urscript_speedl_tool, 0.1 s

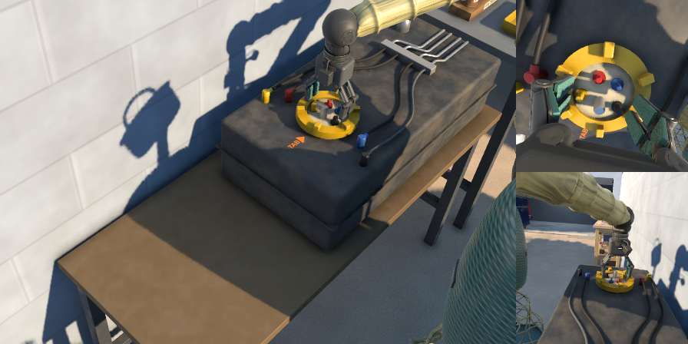R 234 1082 1257, 0 100 0, 79 0 -62, 95. Base. Camera 1349, 4 73 68, 100 -5 0

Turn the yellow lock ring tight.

speedl(in_tool([0.000, 0.000, 0.000, 0.01, 0.00, -1.96]), a=5)
rq_move(39)
set_base([0.000, 0.000, 0.00])
